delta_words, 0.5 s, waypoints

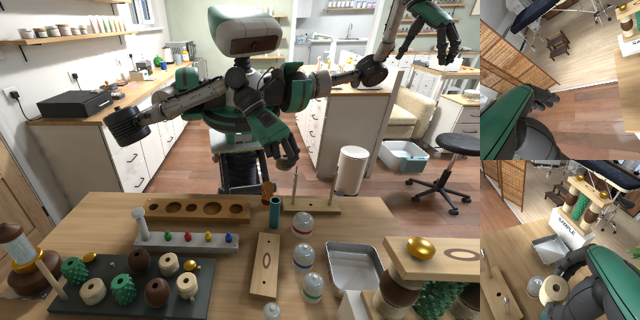R 106 304 520, 27 95 15, 49 0 -87, 36, tips 15 21 124, 24 72 125, 6 72 125, -10 42 56, -22 42 51. L 496 98 698, 0 100 0, -45 0 89, 96, tips 15 12 123, 21 -106 124, 4 -106 125, -13 -107 122, -28 -104 102. Base. Camera 530, -1 51 86, 100 2 0

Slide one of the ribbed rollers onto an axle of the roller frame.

R right 114 up 6 away 45 cw 9 close 15t502525493i498487497m500488496r500500500l501500500 L right 0 tipaway 0 B500500500
